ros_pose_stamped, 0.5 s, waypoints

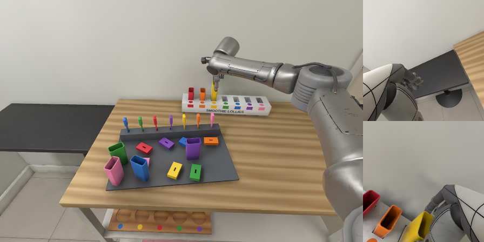R 836 -437 935, -1 -1 -100, 91 -41 -1, 29, tips 13 19 134, 17 81 135, 7 48 68, -11 46 60. L 561 353 1127, 0 0 -100, -100 0 0, 104, tips 9 10 133, 25 -112 135, 7 -113 135, -11 -113 131. Base. Head -18 39. Camera 137 -27 1352, 73 -24 -63, -31 -95 0
right_pose: {position: {x: 0.8357, y: -0.4372, z: 0.9353}, orientation: {x: 0.839, y: 0.544, z: -0.007, w: 0.000}}
right_gripper: {position: 0.0294}
right_thumb: {thumb_x: 0.0134, thumb_y: 0.0189, thumb_z: 0.1339}
right_index: {index_x: 0.0172, index_y: 0.0807, index_z: 0.1353}
right_middle: {middle_x: 0.0069, middle_y: 0.0482, middle_z: 0.0680}
right_ring: {ring_x: -0.0107, ring_y: 0.0462, ring_z: 0.0600}
left_pose: {position: {x: 0.5611, y: 0.3528, z: 1.1273}, orientation: {x: 0.707, y: -0.707, z: -0.001, w: 0.001}}
left_gripper: {position: 0.1037}
left_thumb: {thumb_x: 0.0088, thumb_y: 0.0099, thumb_z: 0.1331}
left_index: {index_x: 0.0249, index_y: -0.1125, index_z: 0.1348}
left_middle: {middle_x: 0.0065, middle_y: -0.1125, middle_z: 0.1353}
left_ring: {ring_x: -0.0114, ring_y: -0.1131, ring_z: 0.1313}
base: {forward: 0.0000, left: 0.0000, turn_left: 0.000}
head: {pan: -0.319, tilt: 0.683}

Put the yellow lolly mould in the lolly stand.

right_pose: {position: {x: 0.8361, y: -0.4366, z: 0.9232}, orientation: {x: 0.839, y: 0.544, z: -0.006, w: 0.001}}
right_gripper: {position: 0.0143}
right_thumb: {thumb_x: 0.0169, thumb_y: 0.0478, thumb_z: 0.1269}
right_index: {index_x: 0.0197, index_y: 0.0518, index_z: 0.1272}
right_middle: {middle_x: 0.0069, middle_y: 0.0474, middle_z: 0.0684}
right_ring: {ring_x: -0.0107, ring_y: 0.0461, ring_z: 0.0603}
left_pose: {position: {x: 0.5612, y: 0.3530, z: 1.1276}, orientation: {x: 0.707, y: -0.707, z: -0.001, w: 0.000}}
base: {forward: 0.0000, left: -0.0001, turn_left: 0.000}
head: {pan: -0.316, tilt: 0.684}
